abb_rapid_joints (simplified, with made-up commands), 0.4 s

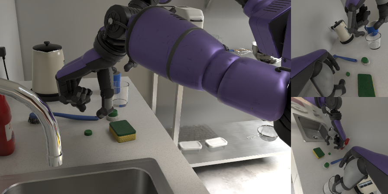R joints -28 126 31 113 106 -33 14, 755 -391 158, 6 3 -100, 86 50 7, 23, tips 29 47 196, 29 117 198, 11 76 129, -17 70 115, -38 69 103. L joints 91 1 -74 64 69 -67 16, 893 -170 92, -1 1 -100, -70 71 1, 28, tips 28 -43 201, 29 -118 198, 11 -76 130, -17 -70 116, -37 -68 105. Torso joints 402. Camera 964 671 491, -27 -89 -38, -96 27 4
T_ROB_R: MoveAbsJ [-28.5,125.6,31.5,112.5,105.5,-32.8,14.0], v10, fine, tool0;
T_ROB_R: g_MoveTo 22.9;
T_ROB_R: Set_thumb [28.8,47.5,195.6];
T_ROB_R: Set_index [29.4,116.9,198.2];
T_ROB_R: Set_middle [11.0,76.2,129.5];
T_ROB_R: Set_ring [-17.2,70.4,115.2];
T_ROB_R: Set_little [-37.8,69.0,103.5];
T_ROB_L: MoveAbsJ [90.8,1.4,-74.0,63.8,69.4,-67.1,16.2], v10, fine, tool0;
T_ROB_L: g_MoveTo 27.9;
T_ROB_L: Set_thumb [28.1,-42.9,200.8];
T_ROB_L: Set_index [28.8,-117.8,198.3];
T_ROB_L: Set_middle [10.7,-76.3,130.3];
T_ROB_L: Set_ring [-17.0,-70.0,116.0];
T_ROB_L: Set_little [-37.1,-68.4,104.6];
Set_torso [402.1];

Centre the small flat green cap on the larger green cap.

T_ROB_R: MoveAbsJ [-17.0,115.8,26.4,114.0,106.4,-44.0,10.3], v300, fine, tool0;
T_ROB_R: g_MoveTo 23.2;
T_ROB_R: Set_thumb [28.9,48.0,195.7];
T_ROB_R: Set_index [29.4,115.9,198.1];
T_ROB_R: Set_middle [11.0,76.3,129.7];
T_ROB_R: Set_ring [-17.2,70.4,115.5];
T_ROB_R: Set_little [-37.2,68.6,104.1];
T_ROB_L: MoveAbsJ [87.4,-0.1,-76.0,60.7,69.7,-59.7,10.4], v200, fine, tool0;
T_ROB_L: g_MoveTo 24.1;
T_ROB_L: Set_thumb [28.5,-46.0,197.2];
T_ROB_L: Set_index [28.7,-116.2,198.0];
T_ROB_L: Set_middle [10.5,-76.3,130.0];
T_ROB_L: Set_ring [-17.0,-69.8,116.1];
T_ROB_L: Set_little [-36.7,-68.5,104.7];
